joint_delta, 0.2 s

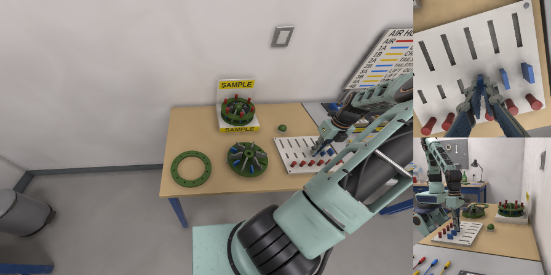R joints 62 47 21 87 -20 50 -34, 404 -415 844, 0 0 -100, -1 -100 0, 7. Torso joints 330. Base. Camera -3 130 1462, 65 -4 -76, -6 -100 0

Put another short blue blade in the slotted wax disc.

R503482505499507518496493 B500500500
